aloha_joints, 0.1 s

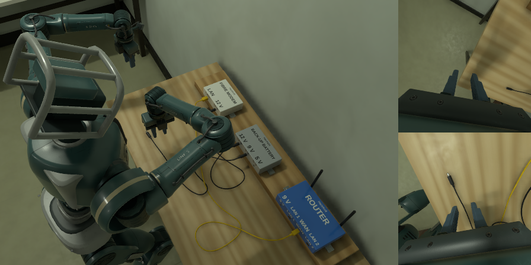R joints 96 0 -107 100 -87 72 -158, 333 77 890, -1 1 -100, 97 -23 -1, 30. L joints 108 76 -110 104 -87 86 -152, 418 403 959, 0 0 -100, 1 -100 0, 30. Torso joints 390. Base. Camera -56 -603 2033, 37 42 -83, 78 -63 3
[1.878, 1.318, -1.923, 1.819, -1.511, 1.499, -2.651, 0.27, 1.673, -0.003, -1.873, 1.747, -1.511, 1.248, -2.755, 0.28, 0.390, 0.000, 0.000, 0.000]

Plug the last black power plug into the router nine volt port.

[1.878, 1.318, -1.923, 1.818, -1.510, 1.499, -2.651, 0.27, 1.628, -0.151, -1.868, 1.605, -1.517, 1.256, -2.830, 0.28, 0.390, 0.000, 0.000, 0.000]
